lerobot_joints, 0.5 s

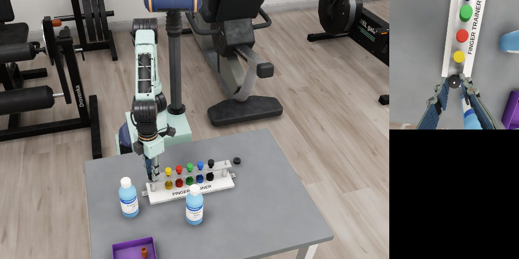R joints -23 2 -33 109 2 70 55, 407 -62 1008, 0 1 -100, 91 40 0, 27. Torso joints 243. Base. Camera 1325 -162 2034, -72 20 -67, 26 97 1
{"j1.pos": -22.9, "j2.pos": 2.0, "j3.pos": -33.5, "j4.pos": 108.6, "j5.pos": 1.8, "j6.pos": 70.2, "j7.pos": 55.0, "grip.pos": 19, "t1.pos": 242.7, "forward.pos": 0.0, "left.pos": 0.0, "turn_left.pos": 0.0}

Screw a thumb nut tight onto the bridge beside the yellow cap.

{"j1.pos": -23.0, "j2.pos": 2.3, "j3.pos": -33.9, "j4.pos": 108.3, "j5.pos": 1.6, "j6.pos": 70.0, "j7.pos": 118.6, "grip.pos": 13, "t1.pos": 242.7, "forward.pos": 0.0, "left.pos": 0.0, "turn_left.pos": 0.0}
